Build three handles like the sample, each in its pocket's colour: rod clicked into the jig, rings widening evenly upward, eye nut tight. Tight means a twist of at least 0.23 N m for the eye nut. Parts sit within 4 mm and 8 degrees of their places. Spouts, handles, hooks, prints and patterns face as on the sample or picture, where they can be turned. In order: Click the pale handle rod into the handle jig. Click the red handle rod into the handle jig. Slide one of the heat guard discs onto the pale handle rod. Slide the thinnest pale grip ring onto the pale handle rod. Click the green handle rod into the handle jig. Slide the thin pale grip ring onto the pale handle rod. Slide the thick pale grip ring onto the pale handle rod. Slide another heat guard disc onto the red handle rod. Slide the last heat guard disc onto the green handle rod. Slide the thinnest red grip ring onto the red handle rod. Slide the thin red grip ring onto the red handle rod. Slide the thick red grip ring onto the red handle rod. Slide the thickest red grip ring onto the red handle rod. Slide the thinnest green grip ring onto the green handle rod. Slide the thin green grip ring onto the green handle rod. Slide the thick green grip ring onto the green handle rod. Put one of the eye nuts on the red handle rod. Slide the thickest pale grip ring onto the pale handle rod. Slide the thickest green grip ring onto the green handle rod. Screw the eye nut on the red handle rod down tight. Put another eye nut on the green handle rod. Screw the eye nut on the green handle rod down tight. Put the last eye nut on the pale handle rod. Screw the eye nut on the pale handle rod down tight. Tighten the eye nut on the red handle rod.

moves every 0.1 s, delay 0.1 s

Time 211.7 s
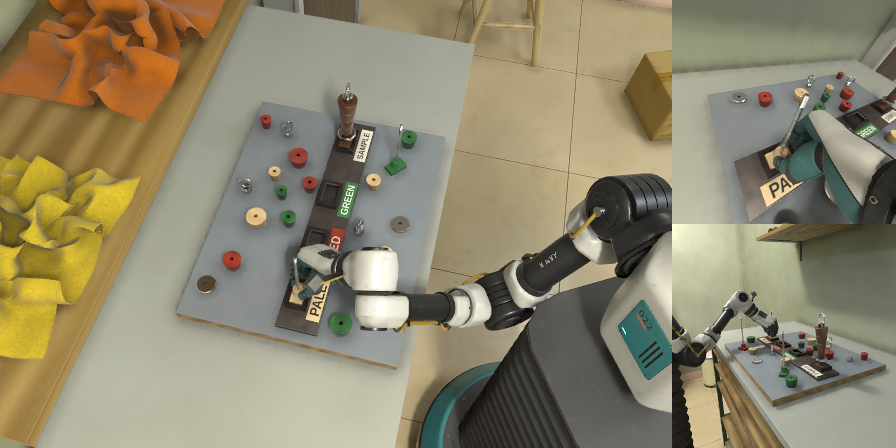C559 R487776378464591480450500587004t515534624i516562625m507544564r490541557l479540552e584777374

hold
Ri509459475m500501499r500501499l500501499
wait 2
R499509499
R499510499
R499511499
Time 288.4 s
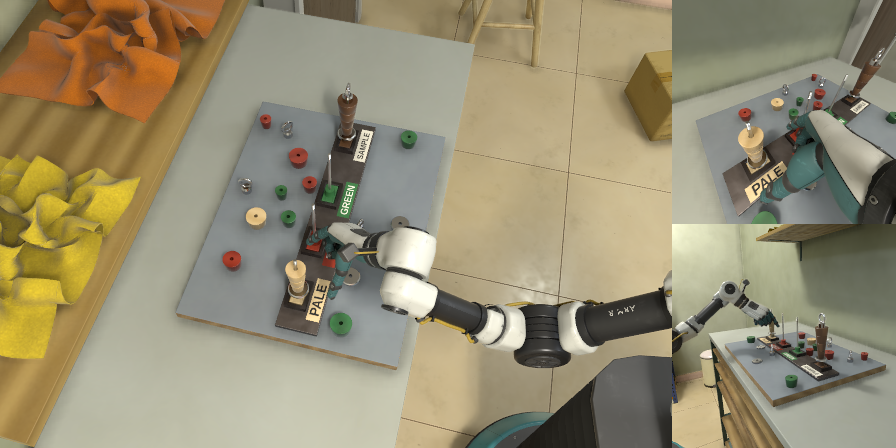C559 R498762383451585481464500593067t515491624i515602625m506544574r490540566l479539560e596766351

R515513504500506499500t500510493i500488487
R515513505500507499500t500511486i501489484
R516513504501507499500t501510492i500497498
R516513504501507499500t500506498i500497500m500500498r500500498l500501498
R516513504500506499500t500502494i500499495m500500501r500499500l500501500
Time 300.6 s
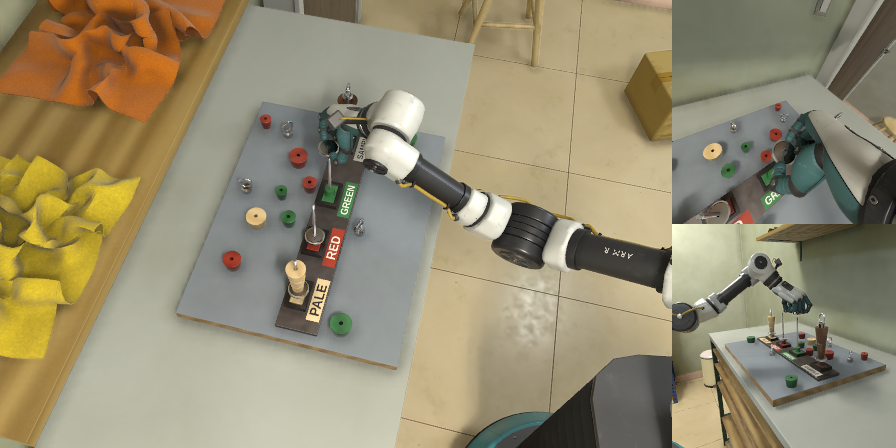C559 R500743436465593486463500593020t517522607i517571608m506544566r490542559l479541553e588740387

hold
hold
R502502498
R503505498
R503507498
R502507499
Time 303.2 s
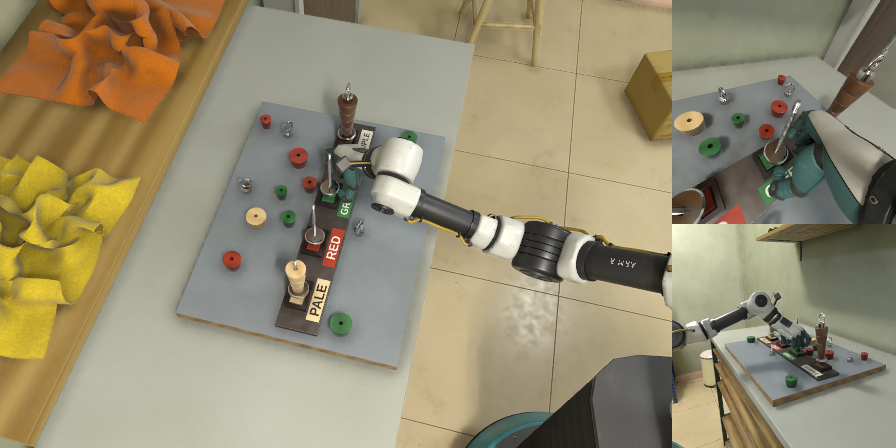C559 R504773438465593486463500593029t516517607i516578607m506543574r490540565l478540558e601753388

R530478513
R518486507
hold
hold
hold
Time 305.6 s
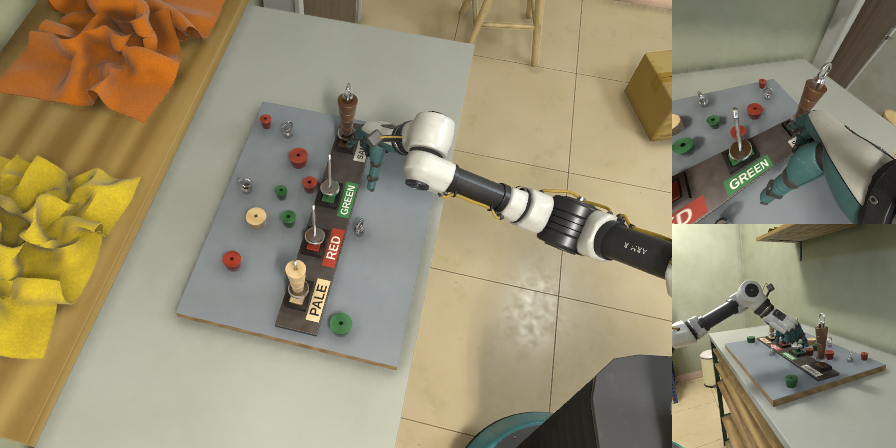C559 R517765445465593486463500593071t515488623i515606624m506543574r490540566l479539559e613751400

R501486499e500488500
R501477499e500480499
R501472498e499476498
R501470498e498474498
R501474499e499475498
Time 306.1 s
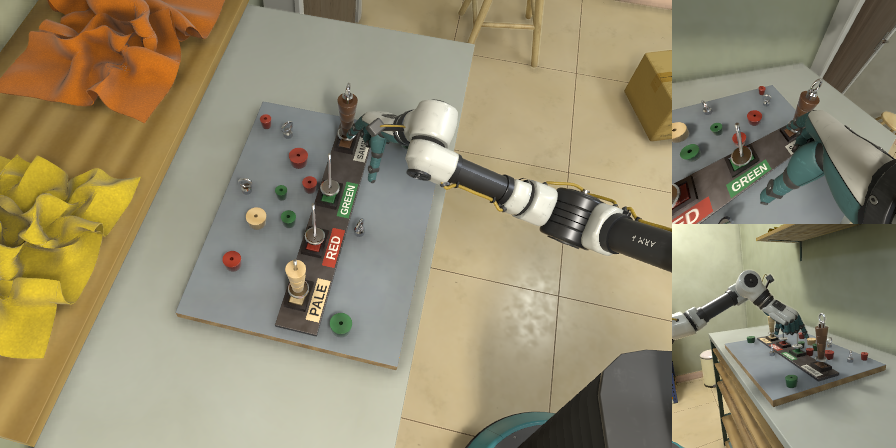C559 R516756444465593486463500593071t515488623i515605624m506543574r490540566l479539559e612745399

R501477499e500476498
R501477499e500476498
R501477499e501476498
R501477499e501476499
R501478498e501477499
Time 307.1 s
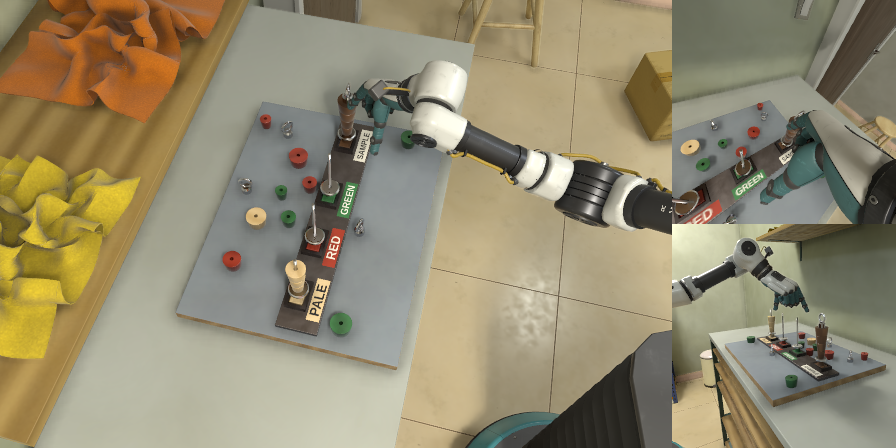C559 R517734445465593486463500593071t515488623i515605624m506543574r490540566l479539559e612721397

hold
hold
hold
hold
hold
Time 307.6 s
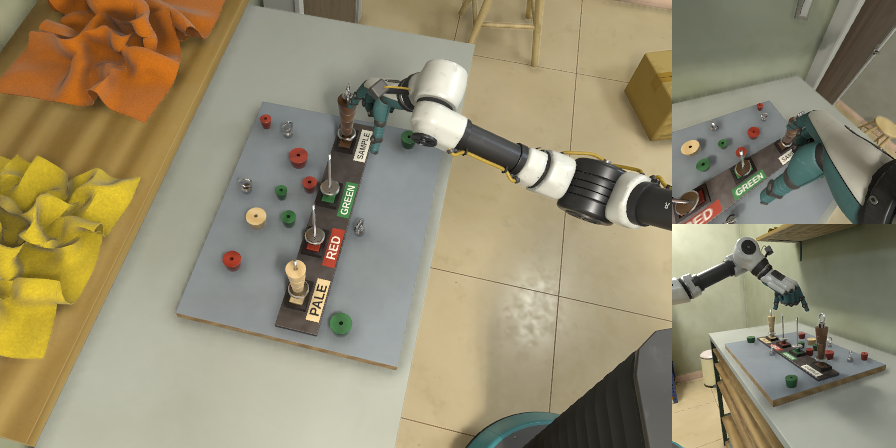C559 R517734445465593486463500593071t515488623i515605624m506543574r490540566l479539559e612719397

B500498501
B500495504
B499490508
B498485512
B498480516
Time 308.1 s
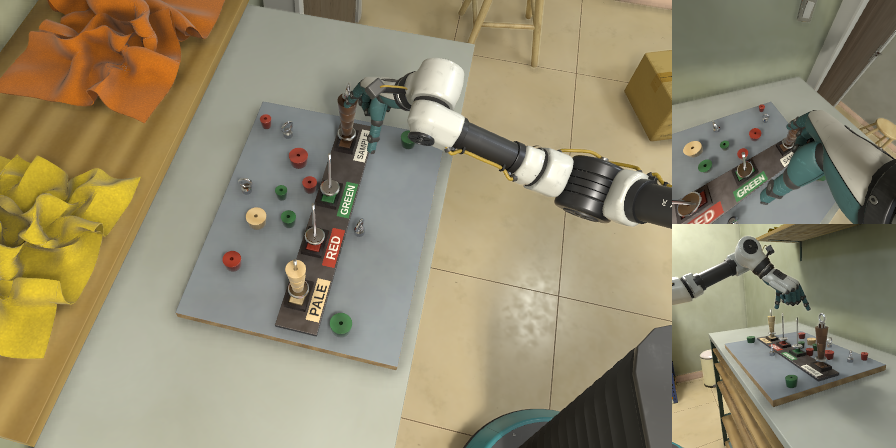C559 R514734445466593485461500592071t515488623i515605624m506543574r490540566l479539559e611719399

B498476520
B498472523
B498468526
B498464528
B498461531
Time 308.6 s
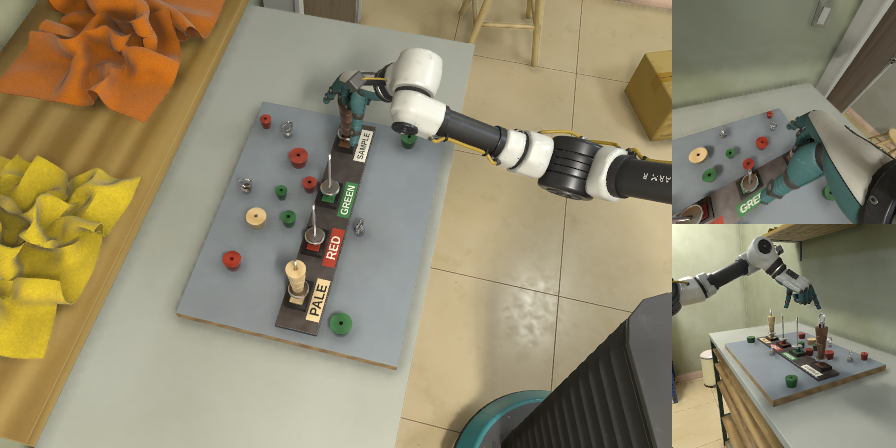C559 R505734448467593482454500589071t515488623i515605624m506543574r490540566l479539559e605719409

B498458534
B497456535
B497454536
B497452539
B497452539
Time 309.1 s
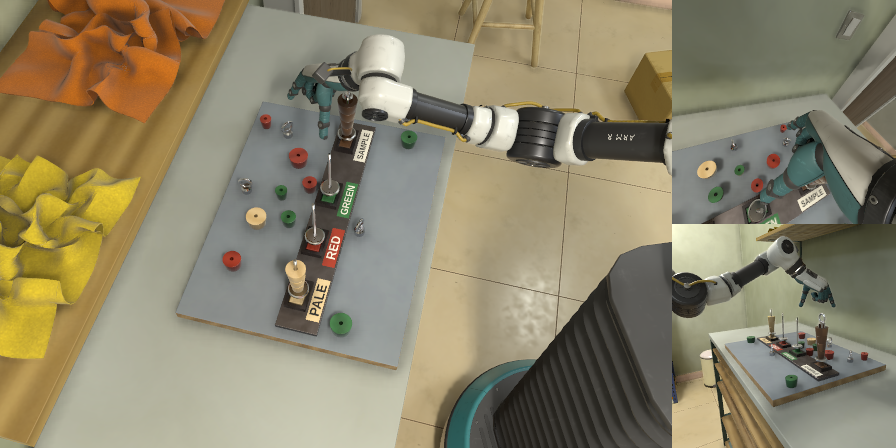C559 R488734452470593478443500582071t515488623i515605624m506543574r490540566l479539559e593719425

B497451540
B498451540
B498451539
B497452538
B497454537
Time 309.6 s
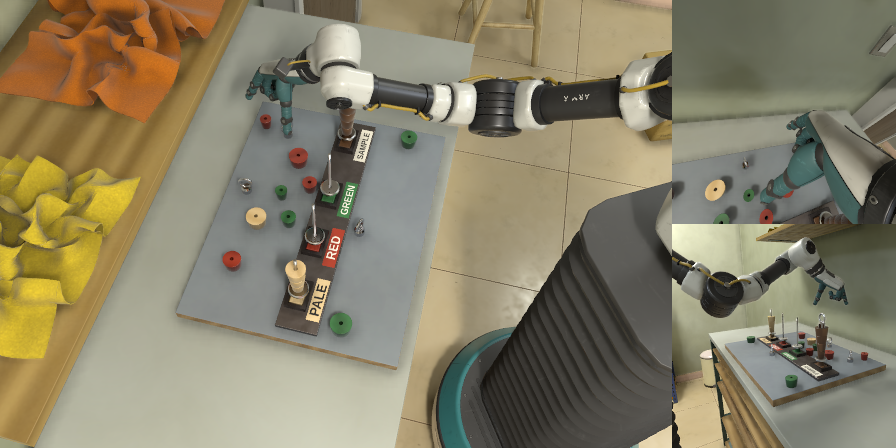C559 R469734452473593474431500572071t515488623i515605624m506543574r490540566l479539559e577719442

B497456536
B498458534
B498461532
B498464529
B498468525
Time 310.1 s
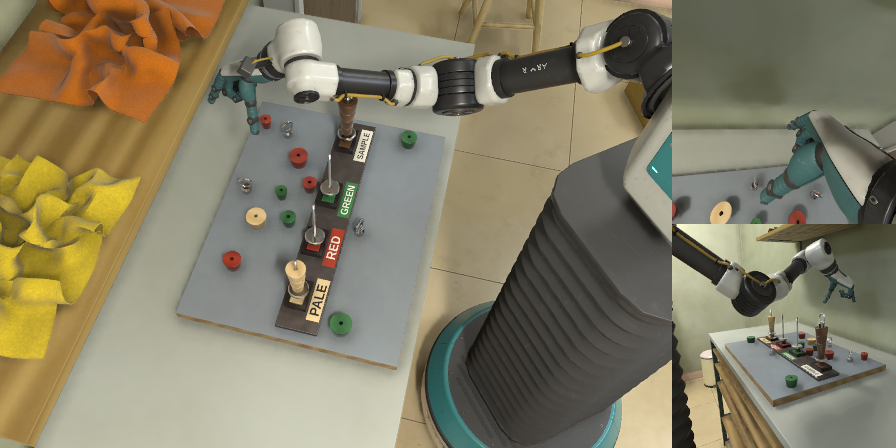C559 R453734450477593471422500563071t515488623i515605624m506543574r490540566l479539559e561719454

B498472522
B498476520
B498479517
B499484512
B499489508
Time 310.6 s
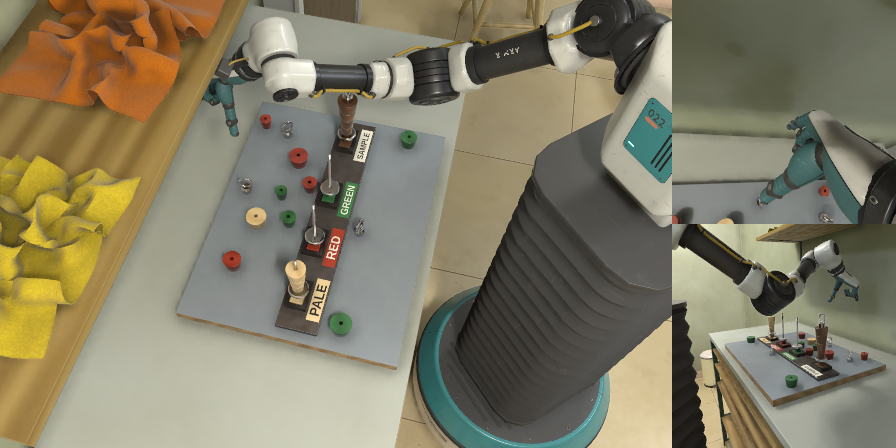C559 R443734448479593469418500557071t515488623i515605624m506543574r490540566l479539559e550719461

B499495505
hold
hold
hold
hold
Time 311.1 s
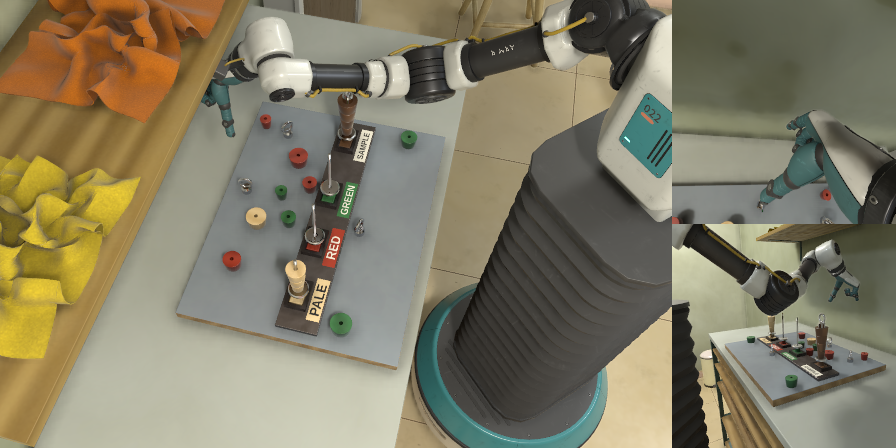C559 R442734447479593469417500556071t515488623i515605624m506543574r490540566l479539559e547719462

hold
hold
hold
hold
R504503504500497500500t500506501i500496501
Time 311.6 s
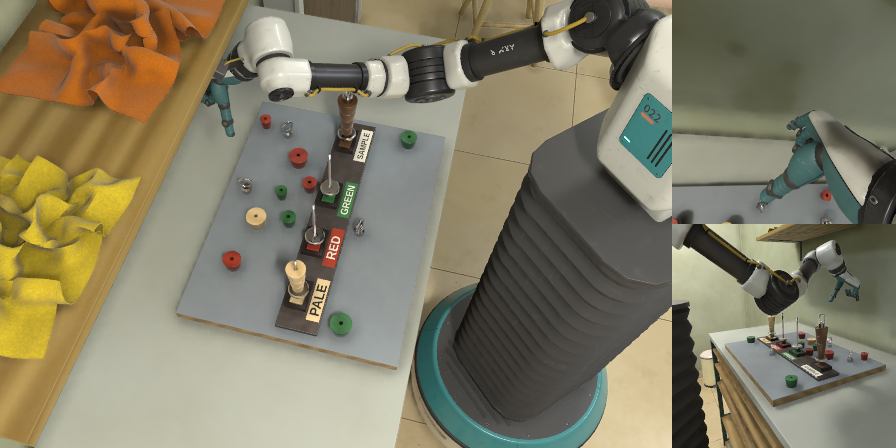C559 R442734448479593469417500556071t515488623i515605624m506543574r490540566l479539559e547719462

R507510511500494500500t500514501i500489501
R509518522501490500500t500514501i500487501
R510523529500487500500i500487500
R509526533500485500500i500487500
R508526534500485500500i499487500
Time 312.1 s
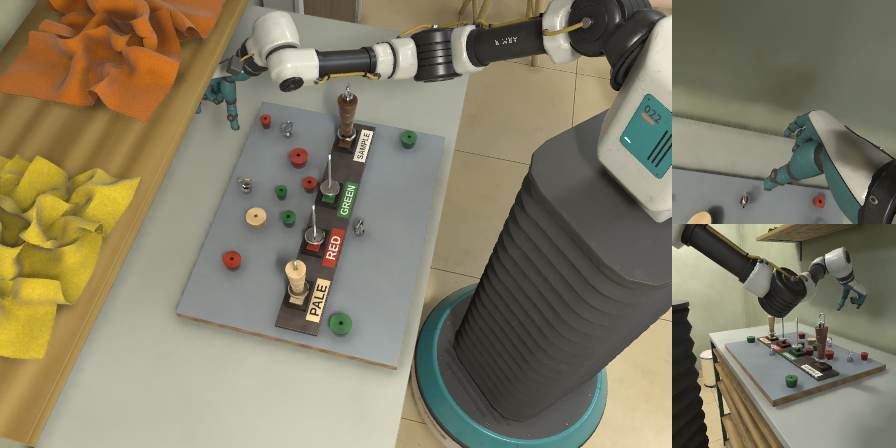C559 R445743457485593467409500543046t516504627i515588625m506543574r490540566l479539559e552718474

R509526534500485500500t499502498i499487500
R510524534499486500500t500509499i500495500
R513524534499486501500t500511500i501495500
R517524532499487501500t500512500i500497500
R521525531499488501500t500501500i500497500
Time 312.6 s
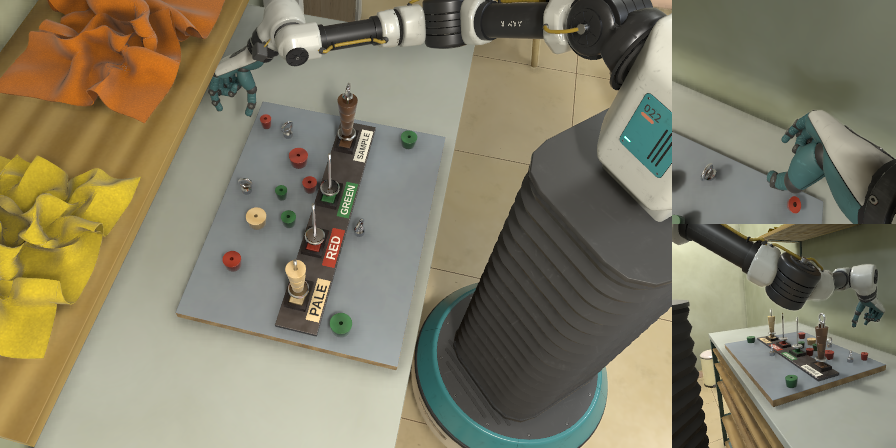C559 R449756474493593463402500518030t515513624i515575625m506543574r490540566l479539559e558711490

R523524529499489500500t500504500i500492499m500500498r500500498l500500498
R525524527499490500500t500504500i500499500m500500501r499500500l500500501
R524522522500491500500i500502500m500500501r500500501l500500501
R520519515501492500500i500501500r500500501l500500501
R513513506501494500500i500501500
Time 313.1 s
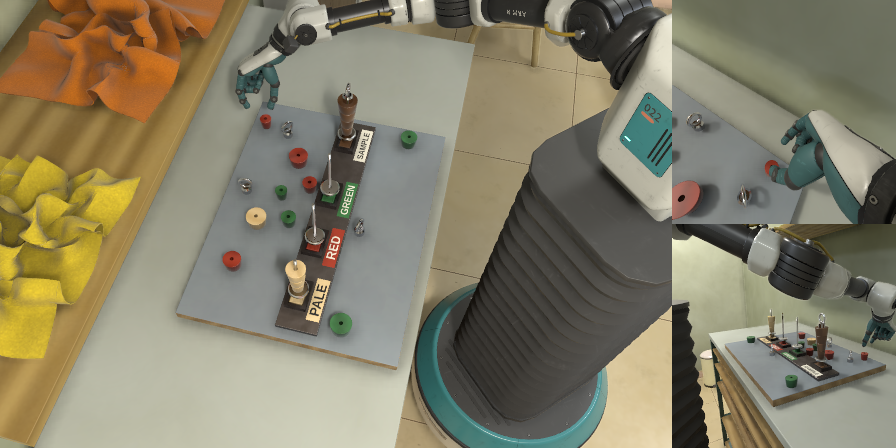C559 R460769489500592462400500500023t515520624i515572625m506543574r490540566l479539560e563704498

R508507501
hold
hold
hold
hold
hold
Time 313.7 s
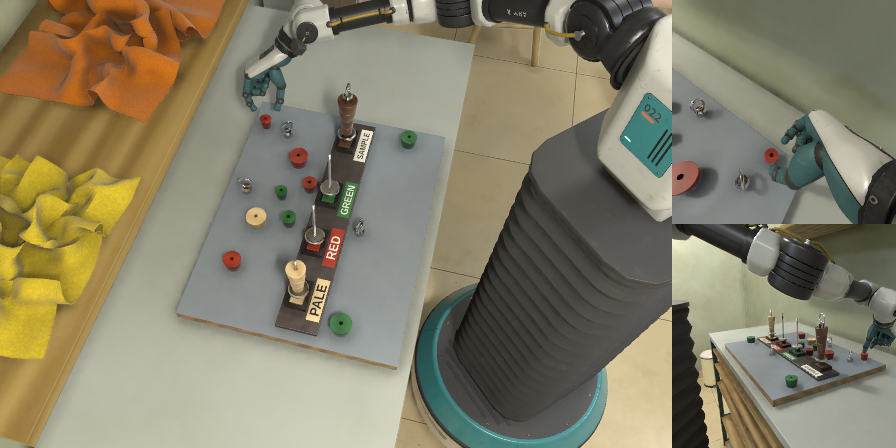C559 R463772490501593462400500496023t515520624i515572625m506543574r490540566l478539560e563705499

hold
hold
R501498497
hold
hold
R502498498
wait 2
R501504496501500500500
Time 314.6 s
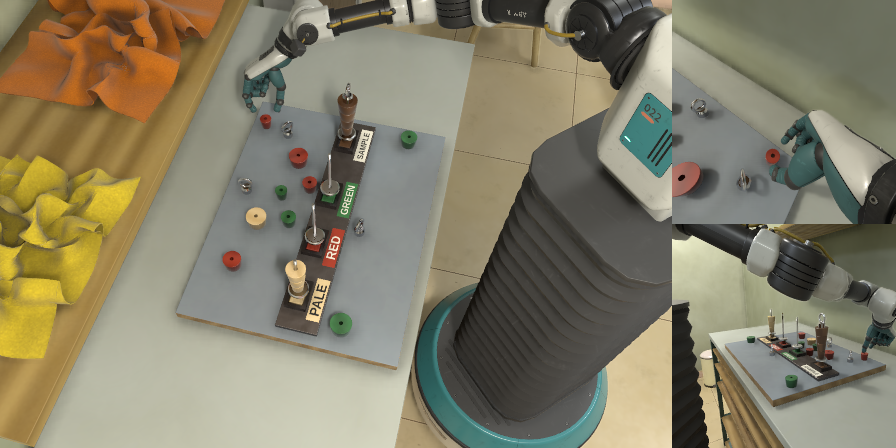C559 R463773489501593462400500497023t515520624i515572625m506543574r490540566l478539560e563705499

R501511494
R502516492
R502515493t500505500i500496500
R501510495
R501506497t500505500i500496500
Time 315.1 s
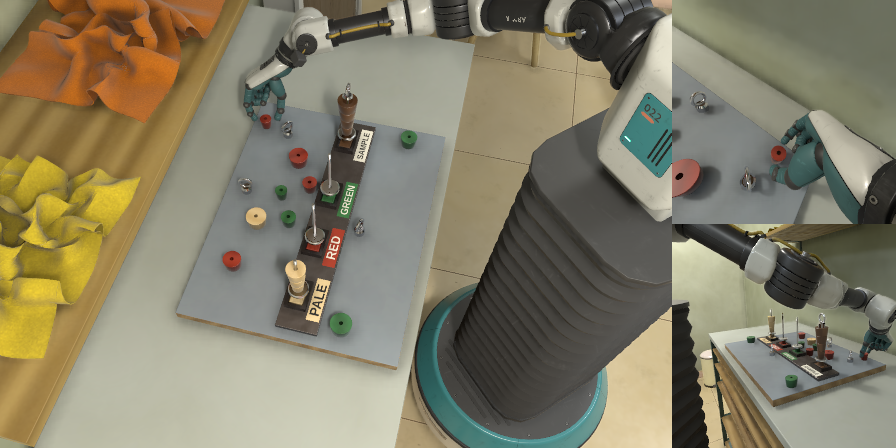C559 R463779487502593463400500496021t515521624i515572625m506543574r490540566l478539560e563710495

Rt500504500i500496500
Rt500504500i500496500
Rt500504500i500496500
Rt500504500i500496500
Rt500504500i500496500
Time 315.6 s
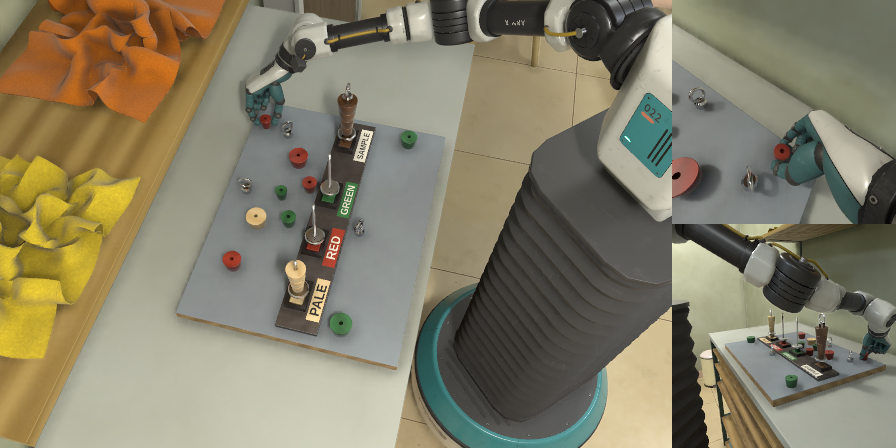C559 R463781487502593463400500496011t516528624i516566625m506543574r490540566l478539560e562711493

Rt500502499i500497499
R502498499t500507498i501493498m500500497r500500497l501500498
R501494498500498500500t500508498i501492498
R499486496500496500500t501509498i501492498m500500497r500500497l501500497
R497477487500493500500m500500497r500500497
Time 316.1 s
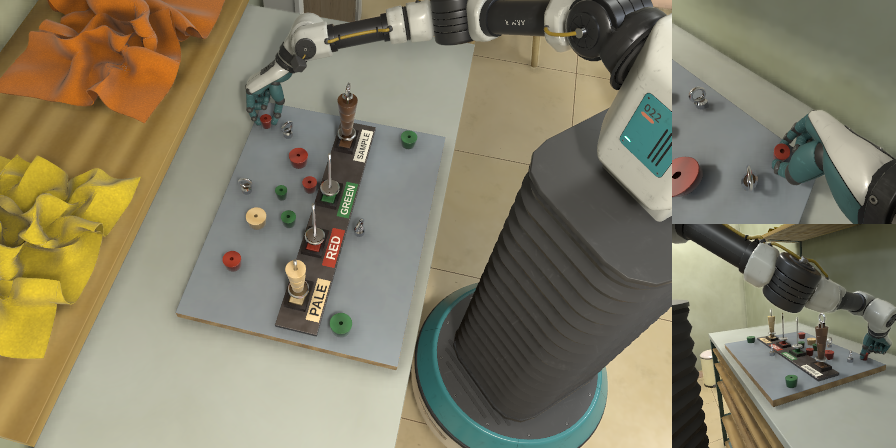C559 R463780487502593463400500496009t515530624i516564625m506543572r490540564l479539558e562711493

R496470474500488500500m500500497r500500497l501500497
R499467462500484500500m500500497r500500497
R506468454500483500500
R514470451500483500500m500500497r500501497l500500498
R519472452500484500500
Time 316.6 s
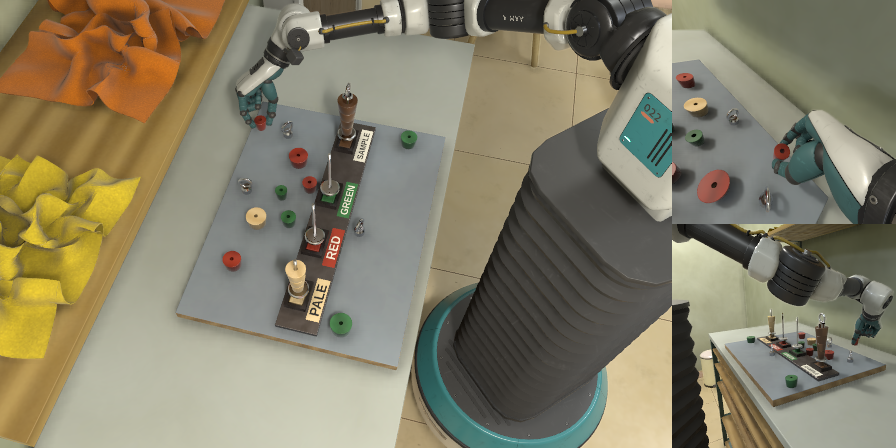C559 R462767473510593464403500475008t515530624i516564625m506543568r490540560l479539554e560707494

R522472453500484500500m500500497r500501498l500501498
R524473452500485500500
R525474452500485500500m500501498r499501499l500501499
R525476453499486500500
R525476453499486500500
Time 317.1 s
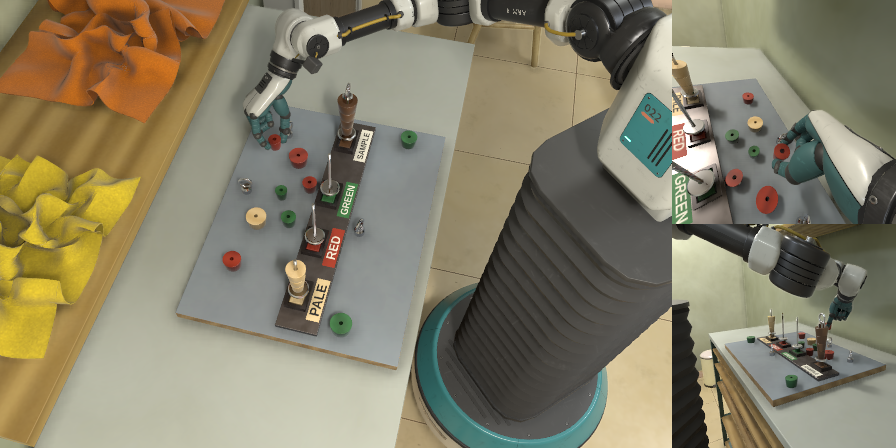C559 R473754449518593469414500450009t515530624i516564625m507544564r490541557l479540552e562703499

R526476453499487500500m500501499r500501499l500501499
R526476452500487499500
R524477452500488499500
R522479450500488500500
R520481451500488500500
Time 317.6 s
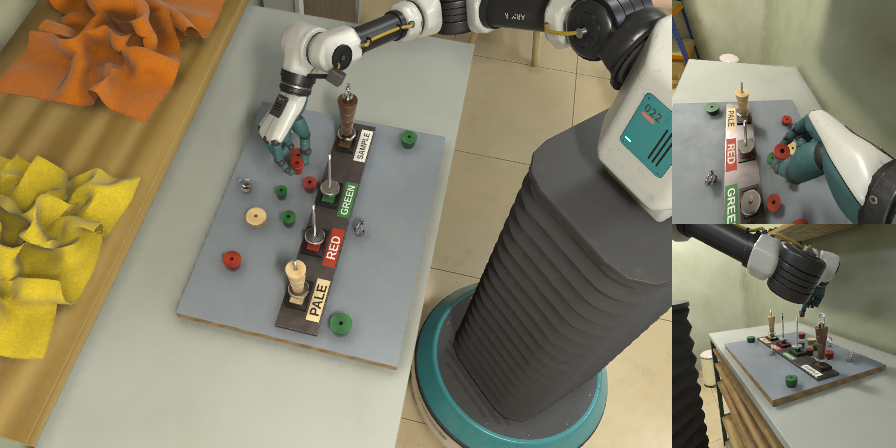C559 R486743426526593473427500431009t515530624i516564625m507545563r490542556l478541551e561708494

R516485456500490500500
R510492468499493500500
R505497481499496500500
R502498492
hold
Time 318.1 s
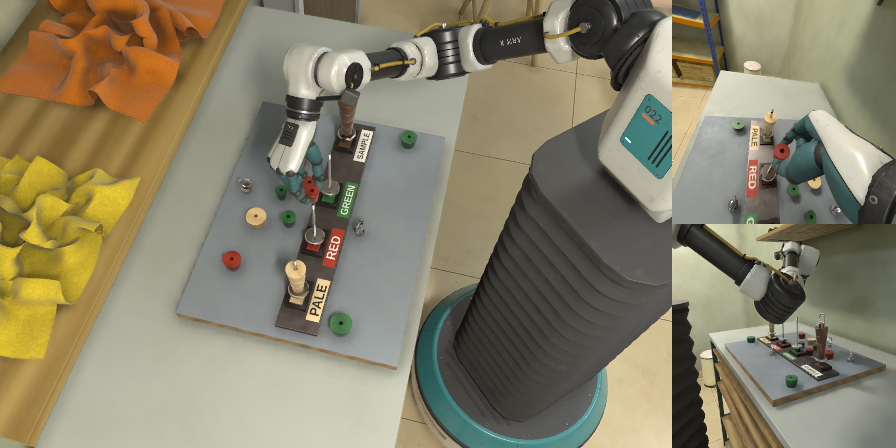C559 R493738408529593477439500421009t515530624i516564625m507545563r490542556l478541551e558721478

hold
hold
hold
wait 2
R501499500
R501500500
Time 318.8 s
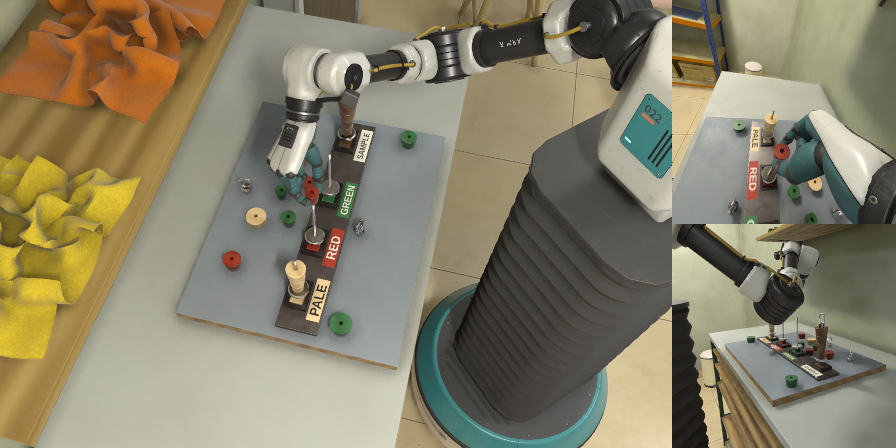C559 R493738407529593477439499421009t515530624i516564625m507545563r490542556l478541551e557721477

hold
hold
hold
R502502499
R502506499
R502508499
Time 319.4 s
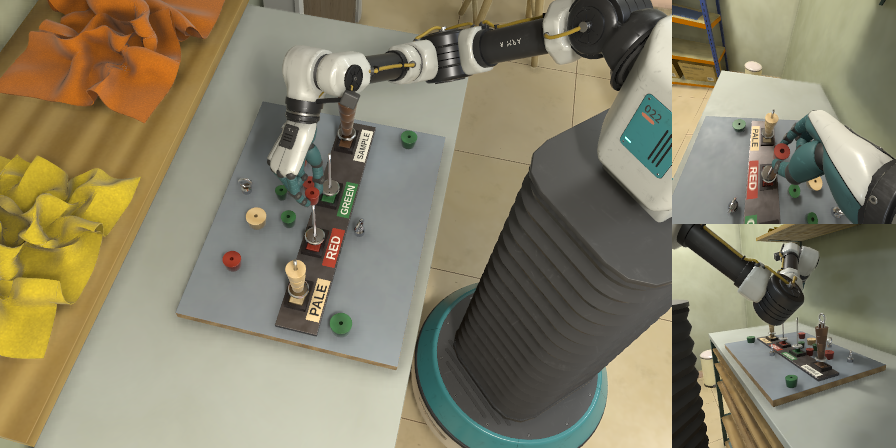C559 R493739407529593477439499421009t515530624i516564625m507545563r490542556l478541551e558721477

R501508500
R501509500501500500500
R501511499
R501516499
R501523499
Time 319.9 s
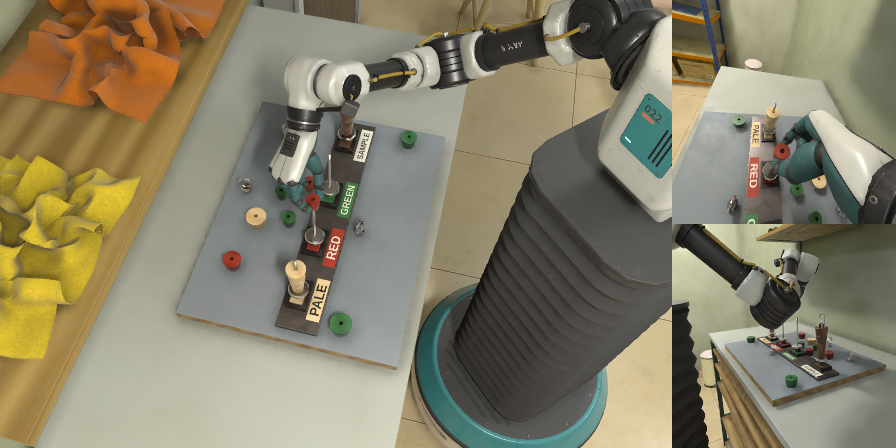C559 R493745407529593477439500421009t515530624i516564625m507545563r490542556l478541551e559724476

R501532500
R501538499
R501539499
R501537499t501506498i500494498r500501500
R501528500t500502500i500498500
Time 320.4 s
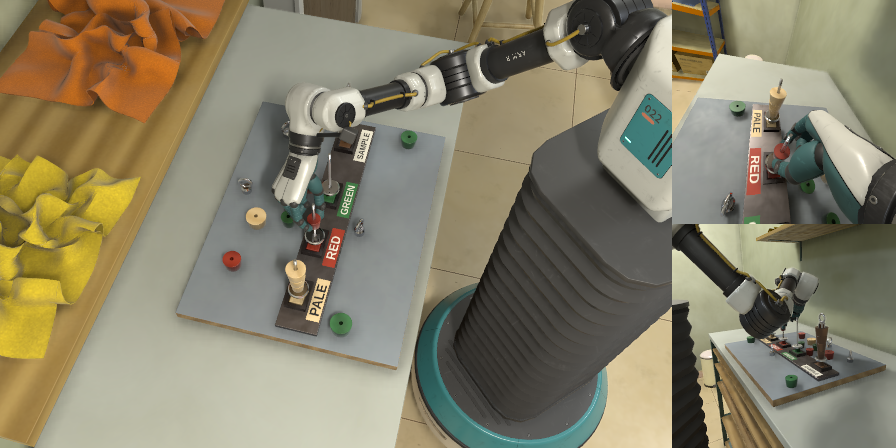C559 R493762407530593477439500421009t515530624i515564625m507545563r490542556l478541551e564730471

R502517500t500499500i500501500r500499500
R501507499t500497500i500503500r500499500
R501501499t500495500i500505500
Rt500494500i500505500m500499505r500500503l500500503
Rt500496500m500498507r500499504l500499503
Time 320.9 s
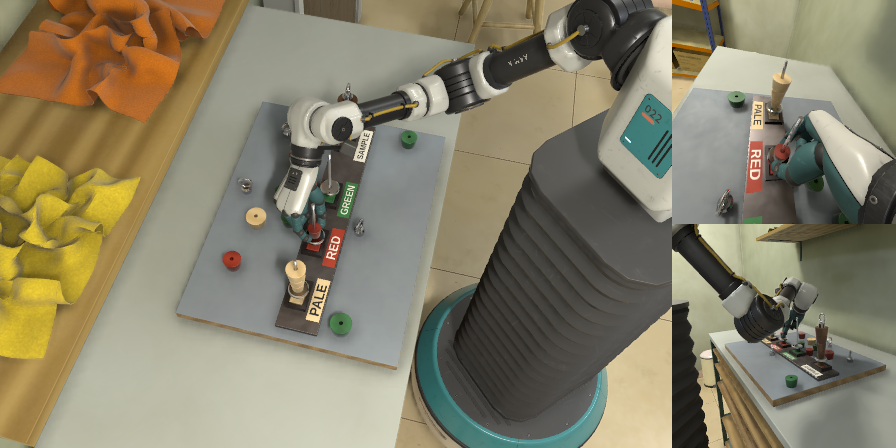C559 R493769407529593477439500421016t515526624i515568626m507545563r490542556l478541551e566733469

Rm500498507r500499507l501498506
R500498500500498500500m500500506l500499503
R498497502500496500500m500500502r500499504l500500503
R493496505500493500500m500500502r500500502l500500502
R488496509500489500500m500500502r500500502
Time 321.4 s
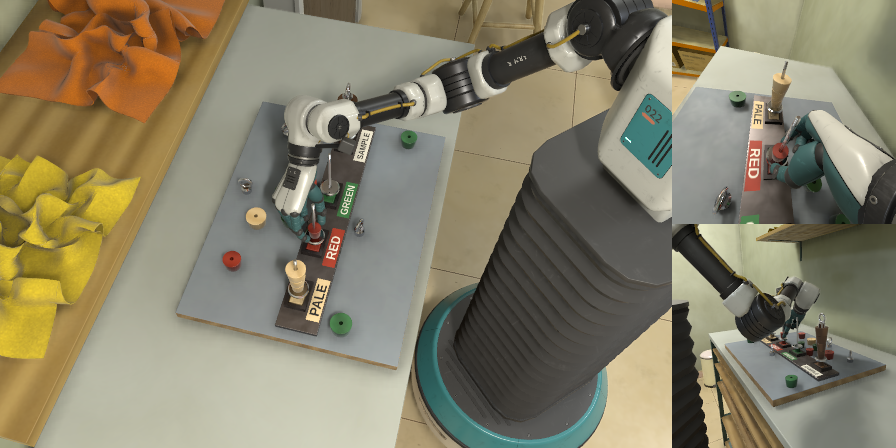C559 R493769408530593479442500419019t515523624i515571625m507543572r490540564l478540557e565732468

R484498518500487500500t500495500i500505500
R482502530500486500500l501500501
R486505540500485500500
R494504546500483500500
R501502549501483501500l500499501
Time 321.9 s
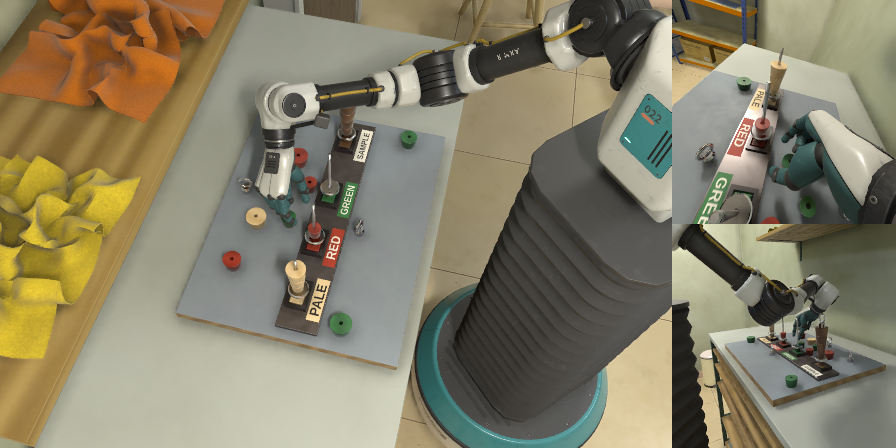C559 R485771422535593486463500407026t515518624i515576626m507543574r490540566l479540559e554725466

R505500548501484501500
R505501541501486500500
R505502528500490500500
R504502513500494500500
R503500505
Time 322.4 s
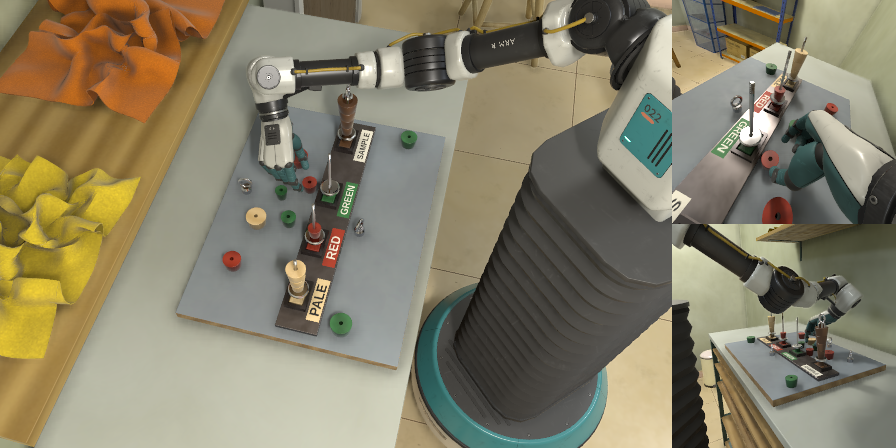C559 R486772442536593494485500401026t515518624i515576626m507543574r490540566l479539560e548717467

hold
hold
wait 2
R504505499500500499500
R507512498
R508516498
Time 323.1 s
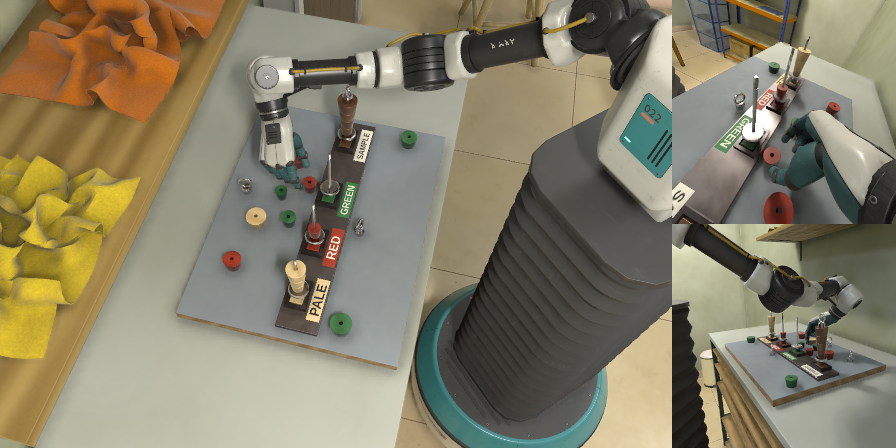C559 R486773443537593495486501401026t515518624i515576626m507543574r490540566l479539560e547717467

R508515499t500505500i500495500
R506511499
R504506499t500505500i500495500
Rt500504500i500495500
Rt500504500i500495500
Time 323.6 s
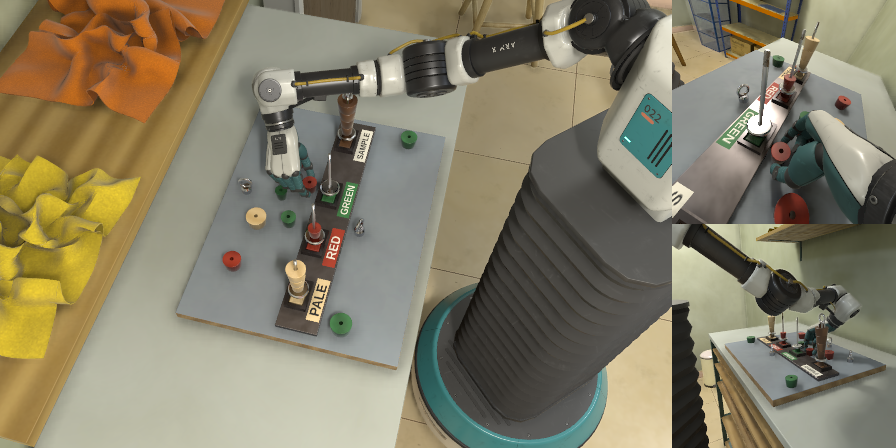C559 R489781443538592495486501401019t515523624i515571626m507543574r490540566l479539560e548719465

Rt500504500i500494500
Rt500504500i500494500
Rt500503499i500496499l500500499
Rt500508498i501492497m500500497r500500497l500500498
Rl501500497
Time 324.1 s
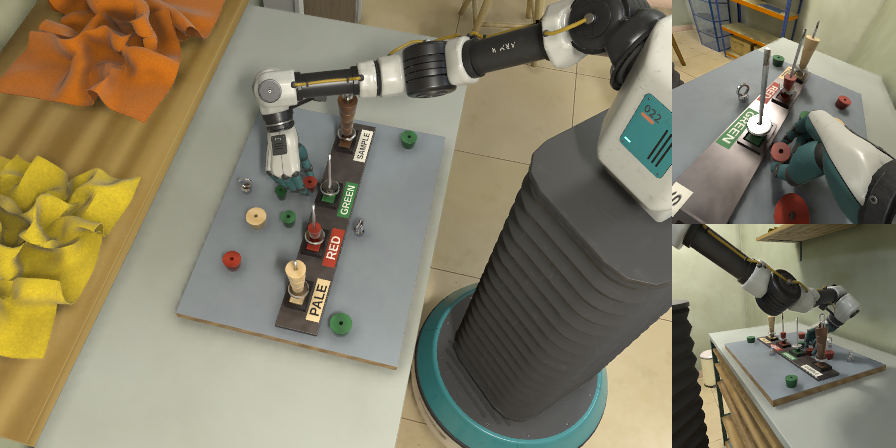C559 R489781442538593495486501401014t515525625i515566626m507543574r490540566l479539560e548719465

Rt501510498i501491498m500500497r500500497l501501497
Rm500500497r500500497
Rm500500497r500500497l501500498
R503497500m500500497r500500497l500500498
hold
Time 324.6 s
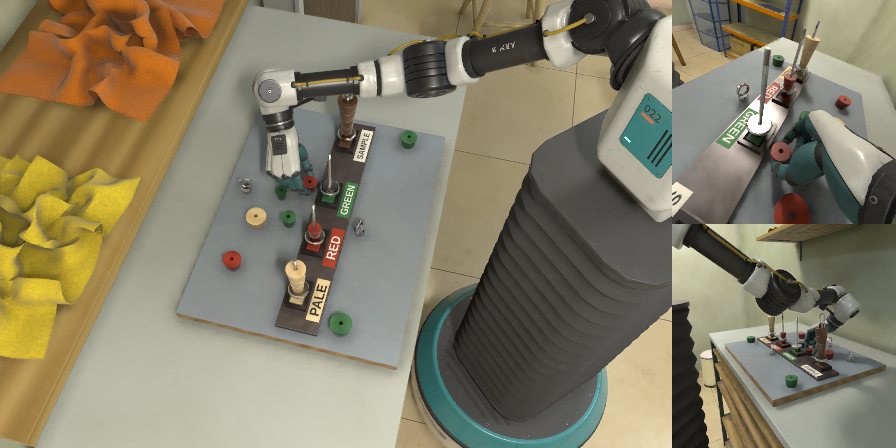C559 R489781443538593495486501401013t515526624i515566625m507544569r490540561l479539556e548719465

Rm500500497r500501497l500500498
hold
Rm500500497l500501498
R501494499m500501498r499501498
R501488499500501500500
